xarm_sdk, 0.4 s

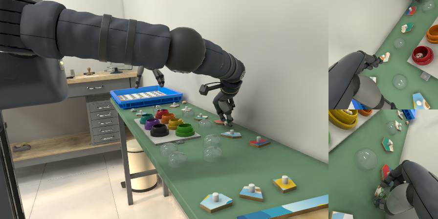R 654 5 25, 26 0 -97, 0 100 0, 11, tips 15 28 125, 15 64 125, 7 44 69, -10 41 61, -22 40 55. L 471 390 136, 0 0 -100, -91 42 0, 96, tips 15 12 123, 21 -106 124, 4 -106 125, -13 -107 122, -28 -104 102. Base. Camera 179 -829 301, 27 94 -22, 95 -30 -8
right.set_servo_cartesian([654.2, 5.0, 25.1, -180.0, 14.9, -179.7])
right.set_gripper_position(95)
right.move_thumb(15.4, 27.9, 124.7)
right.move_index(15.1, 63.6, 125.3)
right.move_middle(6.8, 43.6, 68.9)
right.move_ring(-9.6, 41.0, 60.6)
right.move_little(-21.6, 39.7, 55.2)
left.set_servo_cartesian([471.1, 390.1, 136.5, 179.9, 0.1, -115.0])
left.set_gripper_position(850)
left.move_thumb(15.1, 12.0, 123.1)
left.move_index(21.1, -105.7, 124.2)
left.move_middle(4.0, -106.2, 125.3)
left.move_ring(-12.5, -106.9, 121.6)
left.move_little(-28.2, -104.4, 102.2)
base.move(0.0, 0.0, 0.0)

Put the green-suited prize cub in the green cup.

right.set_servo_cartesian([617.2, 61.5, 61.7, -179.8, 15.1, -195.3])
right.set_gripper_position(0)
right.move_thumb(16.0, 32.3, 123.8)
right.move_index(15.3, 60.3, 124.5)
right.move_middle(6.7, 43.5, 69.6)
right.move_ring(-9.6, 41.1, 60.4)
right.move_little(-21.4, 39.6, 55.7)
left.set_servo_cartesian([470.6, 390.2, 136.8, 179.9, 0.1, -115.0])
